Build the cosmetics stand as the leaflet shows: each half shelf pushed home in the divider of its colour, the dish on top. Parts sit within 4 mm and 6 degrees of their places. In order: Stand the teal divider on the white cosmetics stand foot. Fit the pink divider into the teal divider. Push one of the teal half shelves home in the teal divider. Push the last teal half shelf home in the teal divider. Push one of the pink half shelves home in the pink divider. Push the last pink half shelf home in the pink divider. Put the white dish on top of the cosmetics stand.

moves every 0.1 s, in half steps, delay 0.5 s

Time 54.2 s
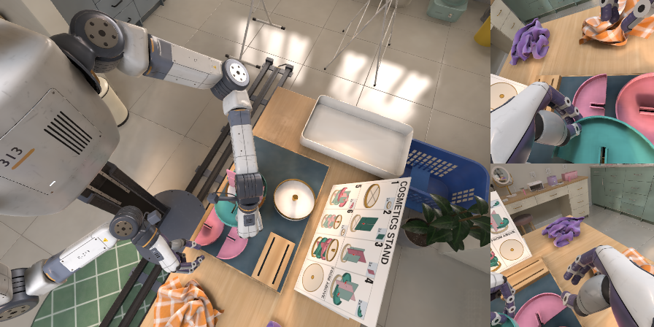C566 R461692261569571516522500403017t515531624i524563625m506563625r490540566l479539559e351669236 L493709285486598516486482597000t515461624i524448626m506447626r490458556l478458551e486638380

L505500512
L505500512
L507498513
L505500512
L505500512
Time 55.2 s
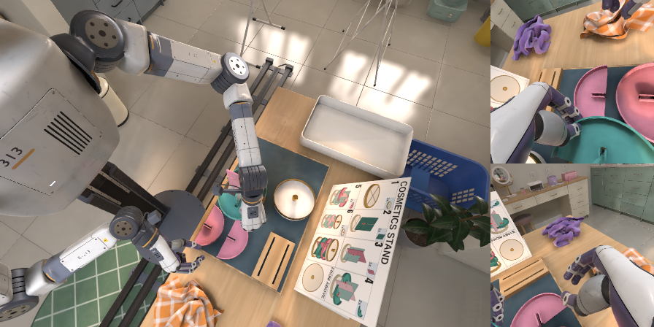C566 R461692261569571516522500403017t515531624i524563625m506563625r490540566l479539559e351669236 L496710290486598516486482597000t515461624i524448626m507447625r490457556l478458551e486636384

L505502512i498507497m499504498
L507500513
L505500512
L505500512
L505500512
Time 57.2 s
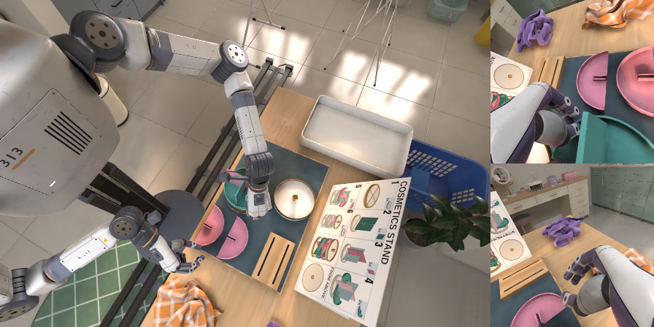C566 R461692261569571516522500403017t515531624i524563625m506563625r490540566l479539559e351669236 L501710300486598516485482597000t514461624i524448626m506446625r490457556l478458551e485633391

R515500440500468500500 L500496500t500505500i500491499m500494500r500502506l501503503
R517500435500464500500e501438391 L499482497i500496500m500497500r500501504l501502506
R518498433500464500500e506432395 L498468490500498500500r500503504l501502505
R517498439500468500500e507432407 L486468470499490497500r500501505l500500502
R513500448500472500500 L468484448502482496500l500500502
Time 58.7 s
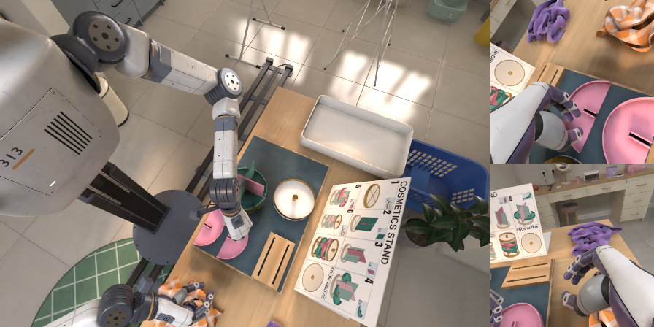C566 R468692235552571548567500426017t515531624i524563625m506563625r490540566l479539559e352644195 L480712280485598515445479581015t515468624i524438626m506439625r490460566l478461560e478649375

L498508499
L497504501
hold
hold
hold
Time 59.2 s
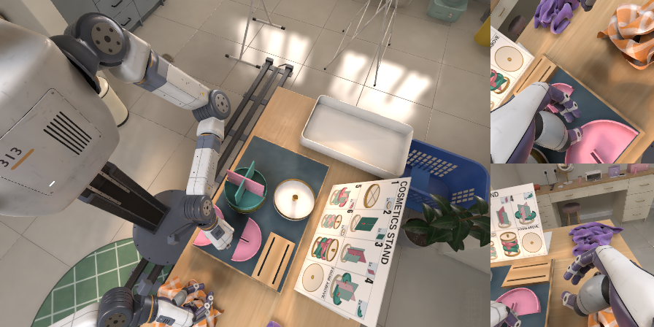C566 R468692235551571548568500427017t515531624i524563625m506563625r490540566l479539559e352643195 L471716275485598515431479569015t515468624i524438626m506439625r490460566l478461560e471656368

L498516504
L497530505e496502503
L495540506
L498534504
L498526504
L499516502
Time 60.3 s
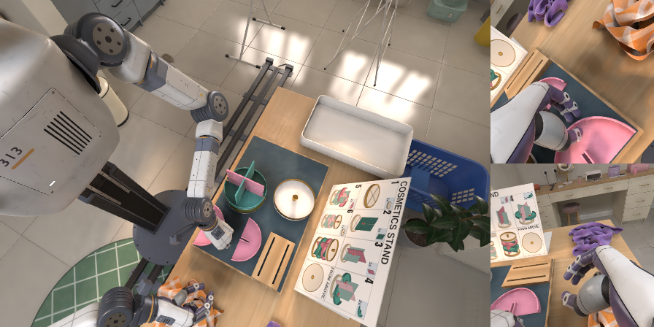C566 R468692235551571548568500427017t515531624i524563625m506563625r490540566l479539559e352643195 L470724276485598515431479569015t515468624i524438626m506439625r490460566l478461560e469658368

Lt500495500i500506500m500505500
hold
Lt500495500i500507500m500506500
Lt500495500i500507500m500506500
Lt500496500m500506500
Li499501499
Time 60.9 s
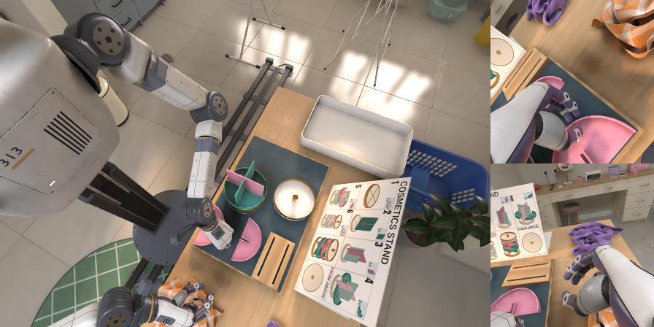C566 R468692235551571548568500427017t515531624i524563625m506563625r490540566l479539559e352643195 L470725276485598515431479569013t515467624i524439626m506440626r490460566l478461560e468658368

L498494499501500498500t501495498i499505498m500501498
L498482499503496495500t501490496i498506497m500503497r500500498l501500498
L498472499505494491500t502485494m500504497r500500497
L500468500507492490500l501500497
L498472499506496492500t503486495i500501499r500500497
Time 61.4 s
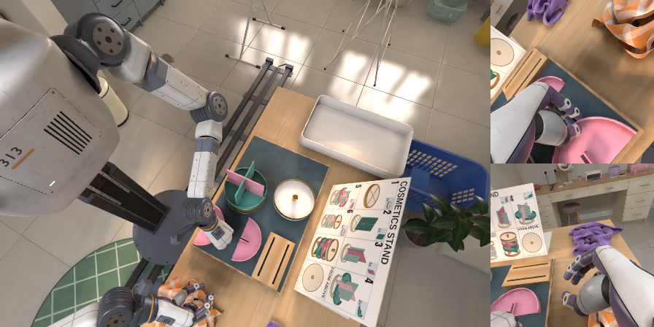C566 R468692235552571548568500427017t515531624i524563625m506563625r490540566l479539559e352643195 L470725276485598515431479569000t515463625i524447627m506447626r490460566l478461560e468658368

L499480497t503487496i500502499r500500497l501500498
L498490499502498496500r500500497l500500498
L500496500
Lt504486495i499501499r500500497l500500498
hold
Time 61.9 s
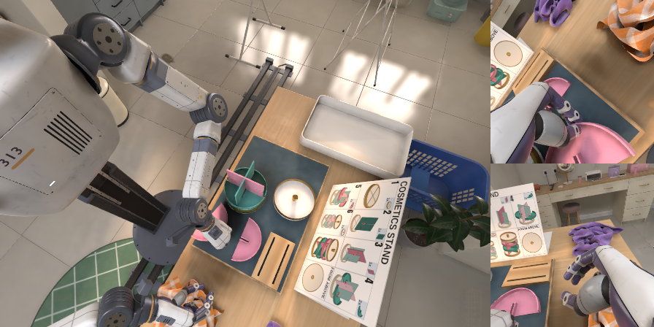C566 R468692235552571548568500427017t515531624i524563625m506563625r490540566l479539559e352643195 L470719276490598518427481566000t514462624i523451625m507447625r490460563l479461557e468658366

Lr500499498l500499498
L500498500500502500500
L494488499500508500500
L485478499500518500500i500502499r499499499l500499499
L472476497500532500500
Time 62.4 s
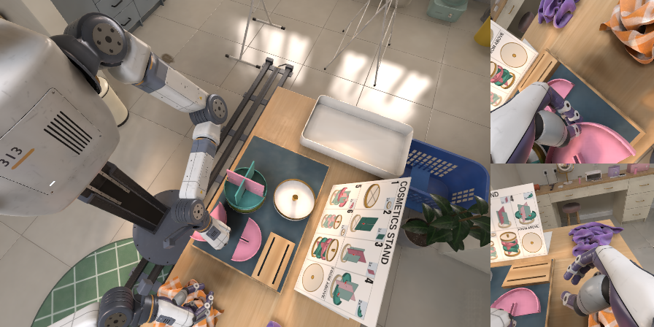C566 R468692235552571548568500427017t515531624i524563625m506563625r490540566l479539559e352643195 L470718276492598518426482565000t514462624i523450625m507447625r491460559l479461554e468658366

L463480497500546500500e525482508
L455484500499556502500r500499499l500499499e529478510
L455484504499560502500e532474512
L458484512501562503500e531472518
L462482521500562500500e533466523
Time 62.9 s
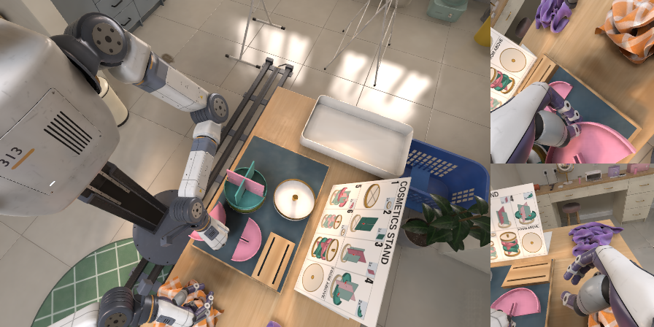C566 R468692235552571548568500427017t515531624i524563625m506563625r490540566l479539559e352643195 L468715276494598519433482572000t514462624i524450625m507447625r490459557l478459552e470657367

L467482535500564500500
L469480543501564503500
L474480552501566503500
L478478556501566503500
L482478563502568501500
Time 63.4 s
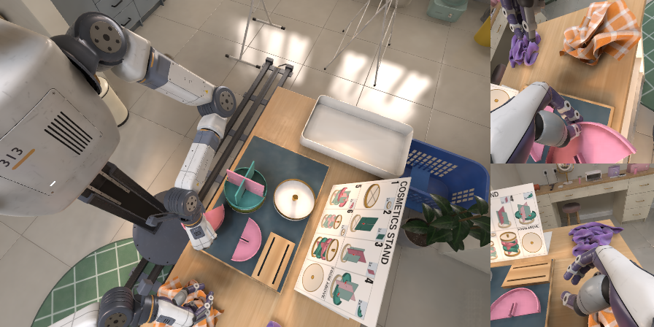C566 R468692235551571548568500427017t515531624i524563625m506563625r490540566l479539559e352643195 L458711278503598520475482595000t514462624i524450625m507447625r490458556l478458551e477651370

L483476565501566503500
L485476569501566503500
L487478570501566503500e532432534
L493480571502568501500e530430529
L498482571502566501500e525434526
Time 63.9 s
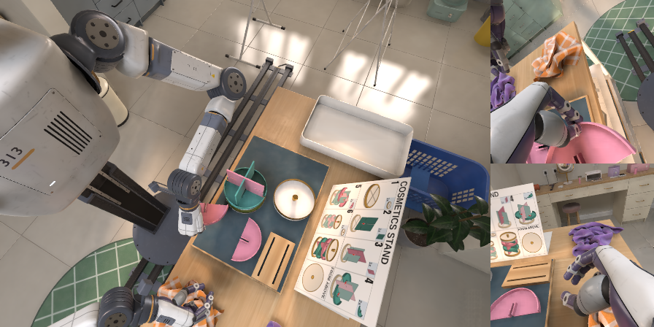C566 R468692235552571548568500427017t515531624i524563625m506563625r490540566l479539559e352643195 L452706290512598516527481594000t514462624i524450625m507447625r490458556l478458551e485639379

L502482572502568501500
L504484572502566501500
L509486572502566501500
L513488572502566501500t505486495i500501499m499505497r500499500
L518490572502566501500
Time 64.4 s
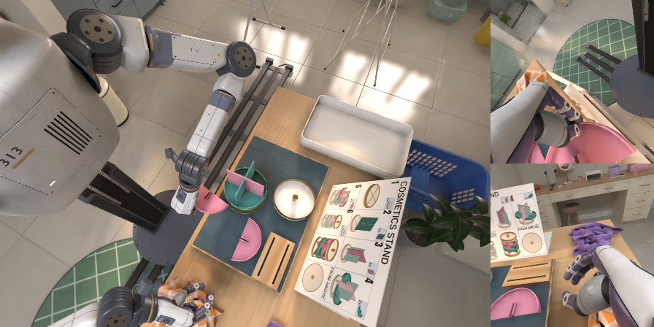C566 R468692235552571548568500427017t515531624i524563625m506563625r490540566l479539559e352643195 L450701306518598507572482566000t514462624i524450625m507447625r490458556l478458551e492624387

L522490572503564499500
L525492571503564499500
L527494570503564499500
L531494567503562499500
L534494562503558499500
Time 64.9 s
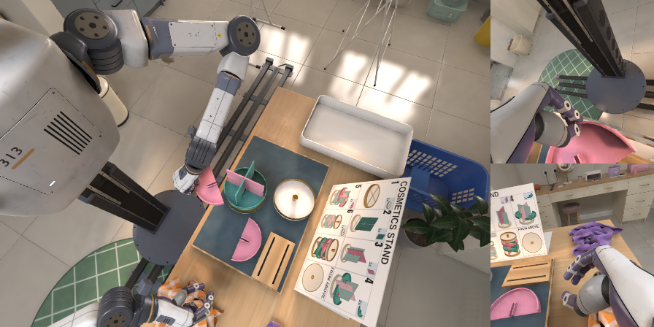C566 R468692235552571548568500427017t515531624i524563625m506563625r490540566l479539559e352643195 L452698322519598497596482520000t515462624i524450626m506447625r490457556l478458551e494613394

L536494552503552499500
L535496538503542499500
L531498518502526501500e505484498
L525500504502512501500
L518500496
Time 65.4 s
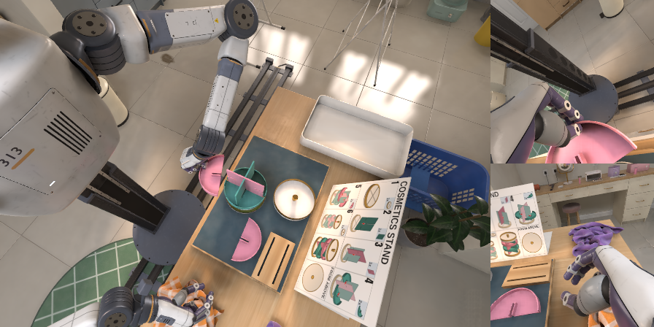C566 R468692235552571548568500427017t515531624i524563625m506563625r490540566l479539559e352643195 L459696338516598488594481470000t515462624i524450626m506447624r490457556l478458551e492606401

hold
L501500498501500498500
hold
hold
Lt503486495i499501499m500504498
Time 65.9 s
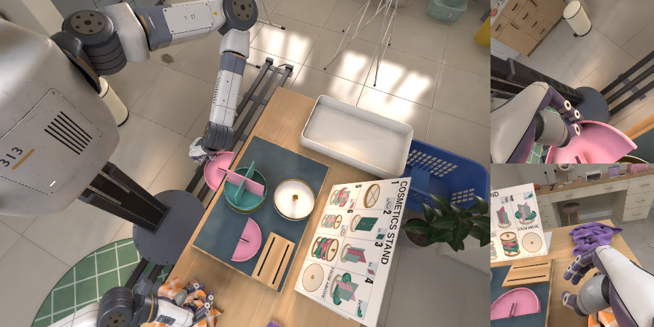C566 R468692235551571548568500427017t515531624i524563625m506563625r490540566l479539559e352643195 L465696342513598486586482452000t515462624i524450626m506447624r490457556l478458551e492603401

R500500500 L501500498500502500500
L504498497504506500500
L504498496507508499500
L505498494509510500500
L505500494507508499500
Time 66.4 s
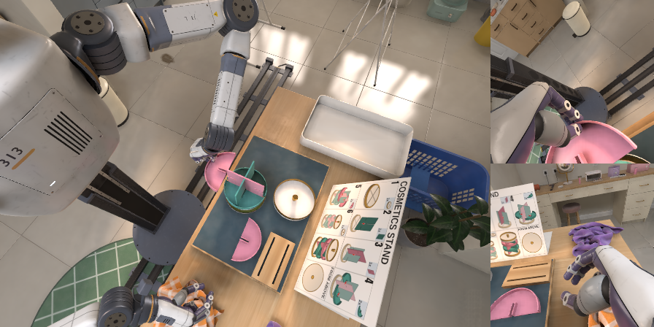C566 R468692235552571548568500427017t515531624i524563625m506563625r490540566l479539559e352643195 L465696342513598487586482452000t515462624i524450626m506447624r490457556l478458551e493603401

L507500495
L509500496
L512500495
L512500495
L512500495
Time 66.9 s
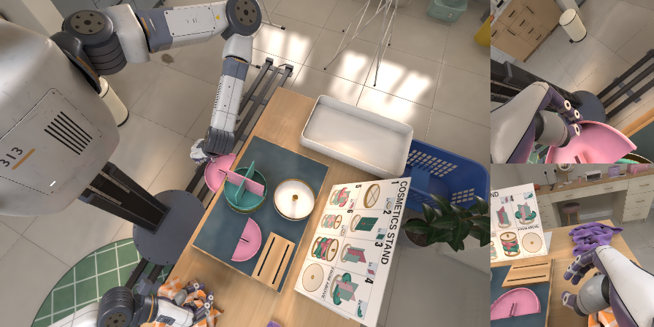C566 R468692235551571548568500427017t515531624i524563625m506563625r490540566l479539559e352643195 L466695341513599491583484446000t515462624i524450626m507447625r490457556l478458551e495603396

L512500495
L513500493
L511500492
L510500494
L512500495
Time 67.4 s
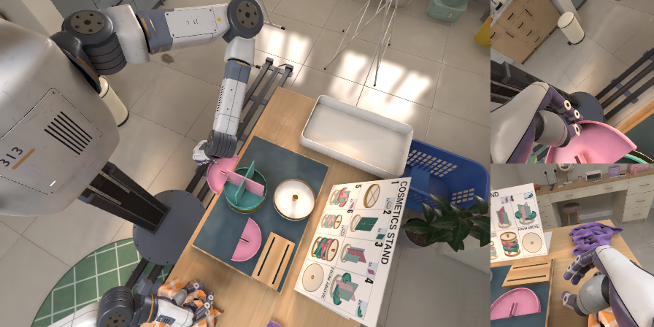C566 R468692235551571548568500427017t515531624i524563625m506563625r490540566l479539559e352643195 L469695340513599491582484445000t515462624i524450626m507447625r490457556l478458551e496603395

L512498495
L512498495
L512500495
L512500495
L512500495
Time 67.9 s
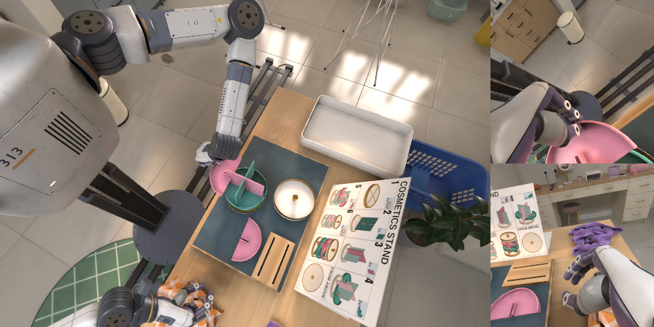C566 R468692235551571548568500427017t515531624i524563625m506563625r490540566l479539559e352643195 L471696338513599491582484445000t515462624i524449626m507447625r490457556l478458551e496603394

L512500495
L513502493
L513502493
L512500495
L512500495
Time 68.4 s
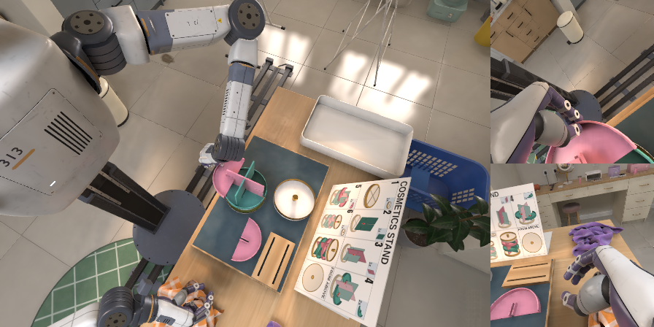C566 R468692235552571548568500427017t515531624i524563625m506563625r490540566l479539559e352643195 L474695337513599491582484445000t515462624i524449626m507447625r490457556l478458551e497603393

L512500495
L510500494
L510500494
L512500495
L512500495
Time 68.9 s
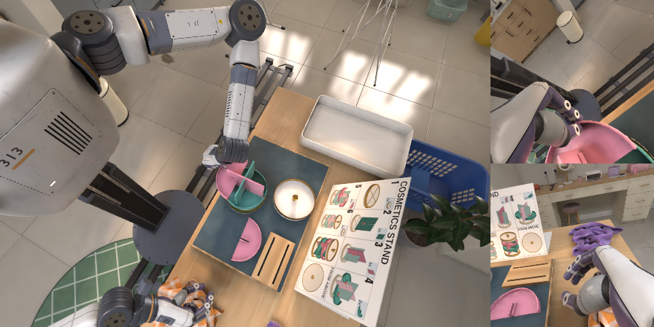C566 R468692235551571548568500427017t515531624i524563625m506563625r490540566l479539559e352643195 L477696336513599491582484445000t515462624i524449626m507447625r490457556l478458551e497603392

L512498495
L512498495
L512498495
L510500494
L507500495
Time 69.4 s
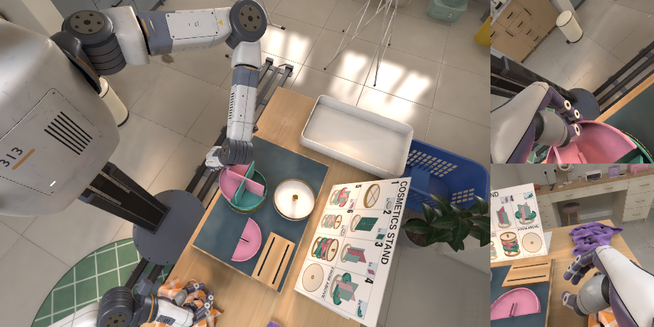C566 R468692235552571548568500427017t515531624i524563625m506563625r490540566l479539559e352643195 L480696334513599491582484445000t515462624i524449626m507447625r490457556l478458551e498603390

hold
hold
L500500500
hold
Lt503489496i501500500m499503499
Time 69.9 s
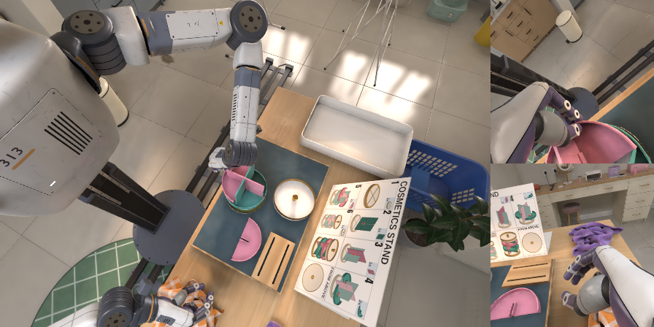C566 R468692235551571548568500427017t515531624i524563625m506563625r490540566l479539559e352643195 L482696333513599491582484445000t515462624i524449626m507447625r490457556l478458551e498603389

R502502501t501505499i499497499m500498499r500500499 Lt501496499i500501500m500501500
R504504504500502500500t501500500i499500500m501500500r500500501 Lt500501500i500499500m500499500
R506506505t501506498i499497499m500497499r500500499 Lt500503500i500497500m500497499
R507506508499502502500t501512496i499494498m499494498r500500497l500500498 Lt500505500i499494501m500495500
R510508507499502502500t501517494i499491497m499492497l501500497 Lt501517499i500477499m500484500r500501502l501502502
R511508510499504502500r500500497 L501496498t501515500i501474498r500502506l500501503
R512512511497504501500t499489504i501506502m501504502r500500503l500500502 L499480502500498500500t500508500i500483498m500490500r500501504l501502505
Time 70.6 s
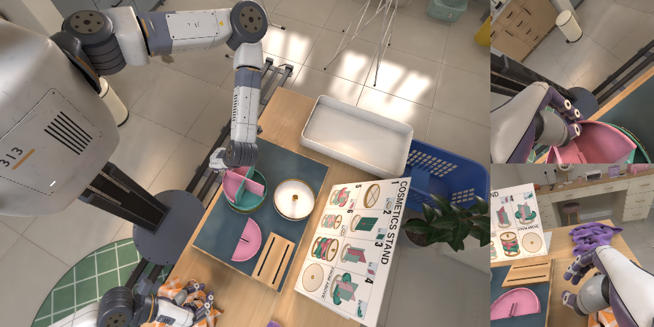C566 R468692235552571548568500427013t515533624i523561625m506562625r490540566l479539559e353644195 L482696333513599491582484445000t515462624i524449626m507446625r490457556l478458551e498603389

R513512513496504503500m501506503r500501503 L500462504499494497500i500497499r500501503l500501503e497476514
R515512514496504503500t499488504i501505502r500500502 L506452510496478491500r500500502l501502503
R515512514498506504500m500502501r500500501 L515452514495462484500t500499500i500504500l501501503
R517516515499506502500 L523458516491448482500r500500502
R519516516499506502500 L528464516489442481500r500500502l500500502
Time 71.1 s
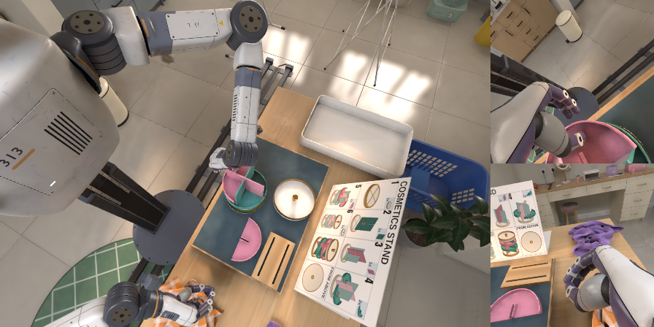C566 R470694237552572546566500425000t516544620i523556623m506556623r490540563l479539557e355647198 L482695333513599491582484446035t515478624i524426625m506430625r490459561l478460554e498603390

R521518515496506503500 L530470515488438485500r500500502
R522518514496506503500 L532472516488434487500r500500502
R524518514498506504500 L533474514487432491500
R525518513498506504500 L533476514486430493500e458482553
R527516514498506504500 L535480511485430495500
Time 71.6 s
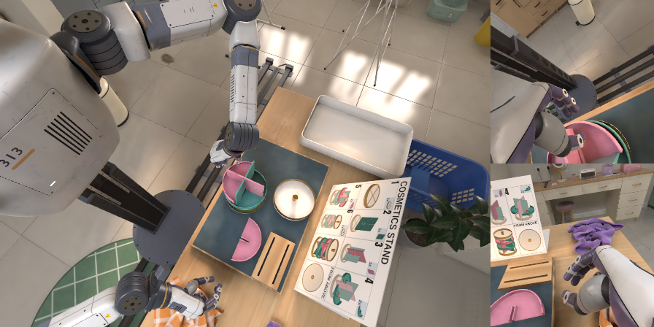C566 R474697240552573543563500422014t515533624i524561625m506561625r490540566l479539559e359653203 L486684336527596492592472474032t515477624i524430625m506430625r490459564l479461558e493596402

R524518514496506503500e529516522 L537484512485428499500
R524518514499506502500 L539488511485428504500
R526516515499506502500 L540490509484428505500
R526516515498506504500 L541492507483428507500
R525516517496506503500 L544494506482426509500
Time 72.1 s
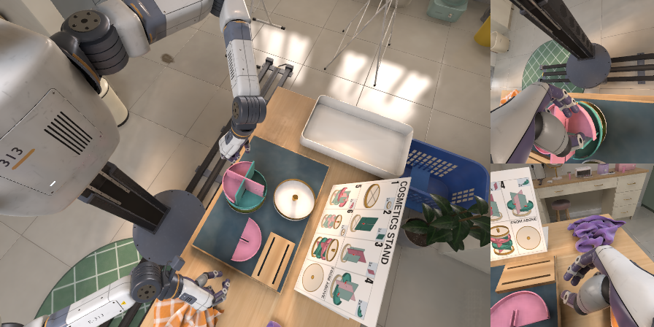C566 R480702243552576539559500419014t515533624i524561625m506561625r490540566l479539559e365658209 L494678339536593500589465530032t515477624i524430625m506430625r490459566l479461559e483593415

R522516518496506503500 L546496507482426513500
R522516518498506504500 L546500507481428515500
R524514519498506504500 L546502506478428516500
R523512521498506504500 L547506504478428516500
R520510522496506503500 L549508505479428519500
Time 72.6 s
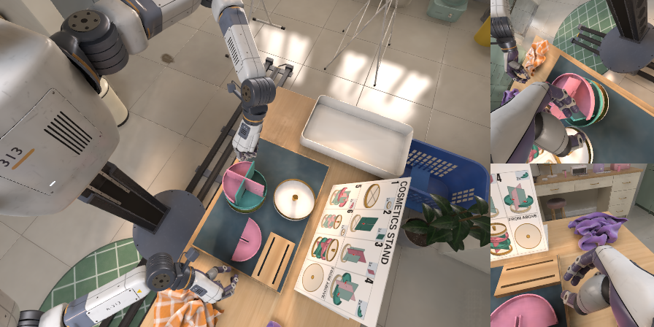C566 R486706247553577535555500417014t515533624i524561625m506561625r490540566l479539559e372662215 L504676342529595508557476579032t515477624i524430625m506430625r490459566l479461559e475592423

R517510524499506502500 L549510505479428519500
R516512522499506502500e523508525 L549510505477428520500
R514512521499506502500 L547512504475428519500
R514512516 L548514506474428520500
R511514514499504502500 L547514508474430520500
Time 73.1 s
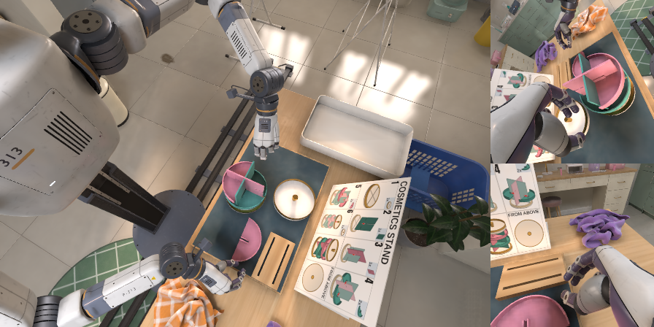C566 R491709251552579531551500414014t515533624i524561625m506561625r490540566l479539559e378666222 L514677343510599505503495600032t515477624i524430625m506430625r490459566l479461559e472593426

R510514512499502502500 L547516508474430520500e505498498
R507514508499502502500 L545516509472432520500
R506510505 L537514507476442517500
R504508504 L529514508480452512500
R503506504 L524512505483458512500
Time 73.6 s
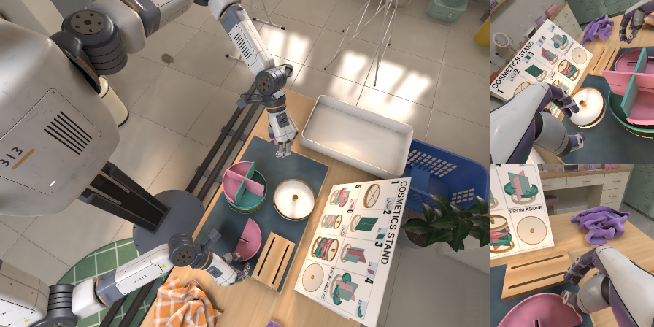C566 R495712256552580529548500412014t515533624i524561625m506561625r490540566l479539559e383667228 L525679343495599486447509584032t515477624i524430625m506430625r490459566l479461559e471594426

R502506501 L521512506481460511500
R502504501 L523510507482460509500
R502504501 L524512510482460509500
R502504501 L524512510482460509500
R502506501 L524516510479456510500
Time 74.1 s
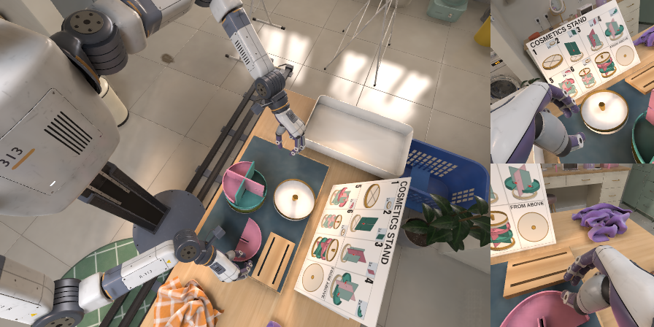C566 R496714257552581528547500412014t515533624i524561625m506561625r490540566l479539559e384668230 L533683344493594466414512550032t515477624i524430625m506430625r490459566l479461559e473595425

R502506501 L526518511476450508500
L529522514473446509500
R502504501 L529524517470442507500
L529524519470442507500
L523524516473450504500
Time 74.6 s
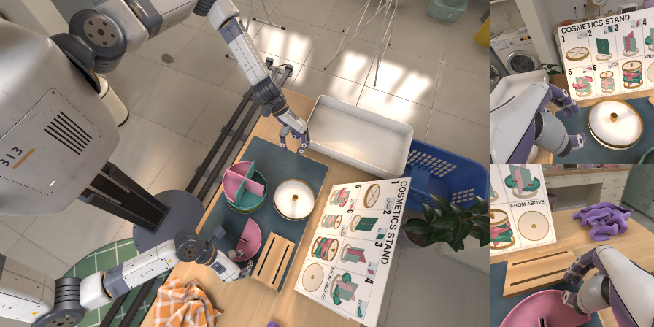C566 R496716257552581528547500412014t515533624i524561625m506561625r490540566l479539559e385668231 L539685345500587451402510518032t515477624i524430625m506430625r490459566l479461559e469603426

R500502500 L517516511481462502500
L511512505488474501500
R500504500 L507506504493484501500
hold
hold
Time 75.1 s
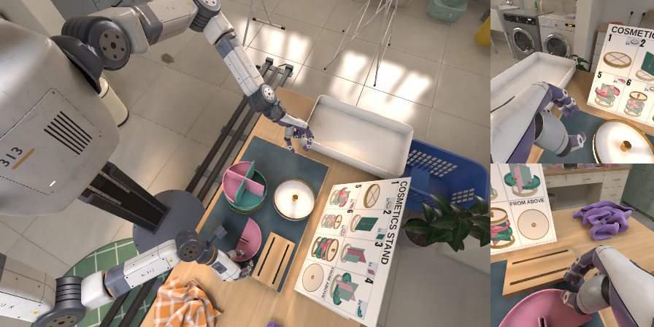C566 R497716258552581528547500412014t515533624i524561625m506561625r490540566l479539559e385668231 L546690348520575436404502473032t515477624i524430625m506430625r490459566l479461559e464616425

hold
R505514503
R510530503
R512538504
R512534504e516500513
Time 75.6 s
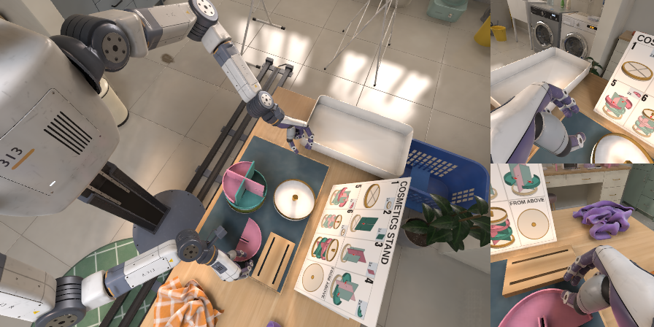C566 R497717258552581528547500412014t515533624i524561625m506561625r490540566l479539559e385668231 L548692349528571435408500461032t515477624i524430625m506430625r490459566l479461559e463620424

R509524505e514500507
R505516503e509498505
Re503500504
hold
hold
hold
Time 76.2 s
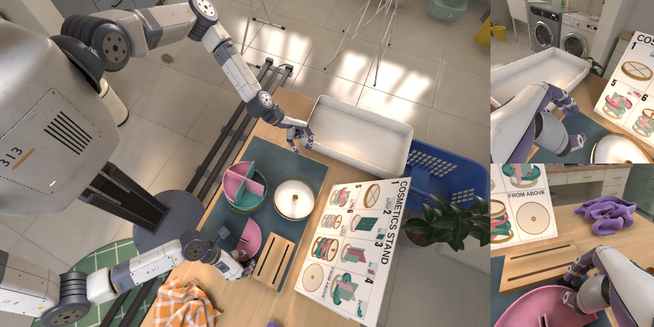C566 R499723258552581528547500412014t515533624i524561625m506561625r490540566l479539559e388668234 L548692349527571435408500461032t515477624i524430625m506430625r490459566l479461559e463620424

Rt500505500i500495500m500495500
hold
Rt500505500i500495500m500495500
Rt500504500i500494500m500494500
Rt500504500i500495500m500494500
Rt500505500i500495500m499494500
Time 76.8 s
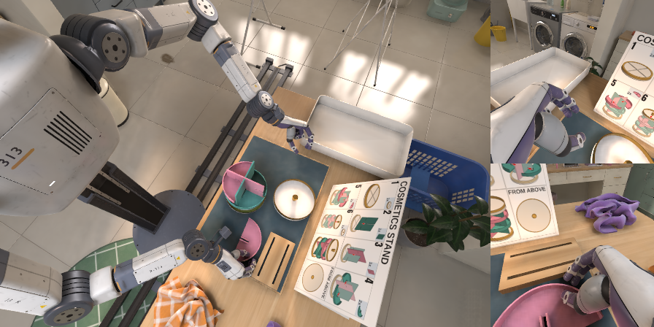C566 R499725258552581528547500412012t515533624i524560626m507561625r490540566l479539559e388668234 L548692349527571435408500461032t515477624i524430625m506430625r490459566l479461559e463620424

R500498500502500501500t500503499i499498499m499498499
R500490500507500504500t501507497i499496498m499496497r500500499l500501499
R501482498512498504500t501512495i498495497m499494496r500500497l501500497
R504474497514498503500t501509497i499496498m500496498l501501497
R502476496513498505500r500500497
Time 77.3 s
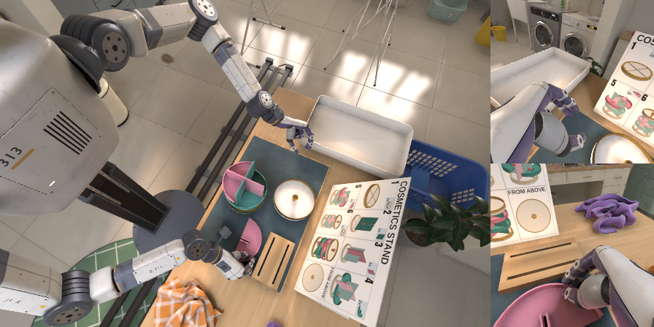C566 R499724258552581527547500412001t515539625i524553626m507555627r490540566l479539559e388668234 L548692349527571435408500461032t515477624i524430625m506430625r490459566l479461559e463620424

R501476498512498504500r500500497l501500498
R501480498510498503500l500500498
R501486498i499497499r500500497l500500498
R501492498504498502500
Rr500501497l500501498
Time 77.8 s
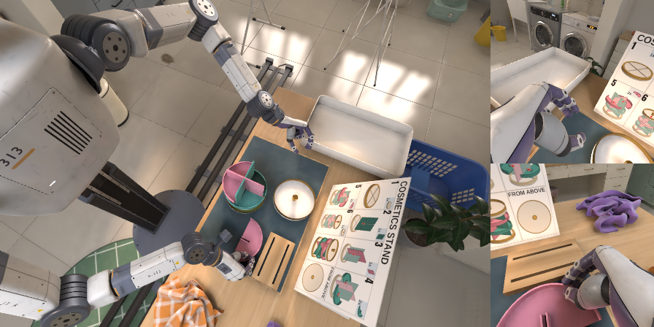C566 R499721258550580535548508412000t514539624i524552625m506554625r490540563l479540556e388668232 L548692349527571435408500461032t515477624i524430625m506430625r490459566l479461559e463620424

hold
hold
R512488504m499497498r499501499l500501498
R526476511
R552470526e553492515
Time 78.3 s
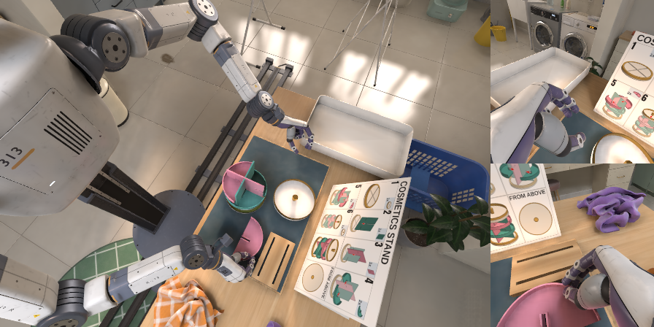C566 R499718258548579539549513414000t514539624i524553625m507554625r490540559l479540553e388667229 L548692349527571435408500461032t515477624i524430625m506430625r490459566l479461559e463620424

R570474542502500501500r500501499
R578464564
R571456581t502510497i499496499m500496499r500501499
R561446591503500499500t502511496i499495498r500501499e570482562
R554442592503498499500t502508497i499496498m500497499e574472549
